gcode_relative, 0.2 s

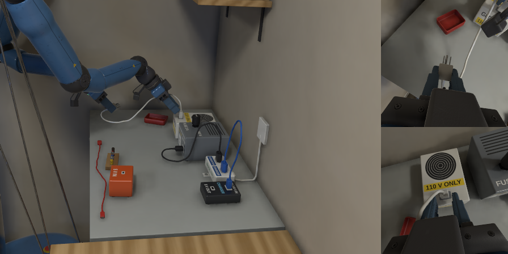R 590 141 111, 67 -5 -74, -7 -100 0, 31. L 341 192 96, 61 24 -75, 37 -93 0, 25. Base. Camera 269 -1572 782, 20 90 -39, 98 -19 7

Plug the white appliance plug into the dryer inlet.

T1 G91 G1 X-16.1 Y-7.1 Z15.4 A1.0 B0.7 C-1.0 S27.5
T2 G91 G1 X6.9 Y-6.6 Z-0.5 A-0.1 B0.5 C-1.0 S0.6
